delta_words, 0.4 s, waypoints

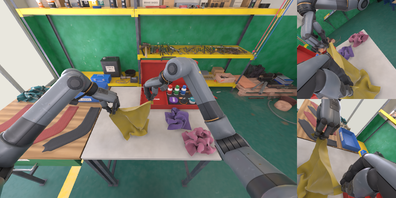R 15 384 432, 0 100 0, -81 0 58, 0, tips 16 46 123, 24 55 125, 6 48 124, -14 42 56. L -181 418 372, -1 100 0, -97 -1 -22, 0, tips 16 -39 125, 24 -52 125, 6 -50 124, -14 -43 56. Base. Head 0 42. Camera 1462, 0 67 74, 100 0 0

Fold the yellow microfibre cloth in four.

R up 22 near 22 tipaway 0t504523489i499486494m500489493r500500500 L left 19 up 38 away 5 tipaway 0t506459479i498523489m500517489r500500500 B500500500 E499500
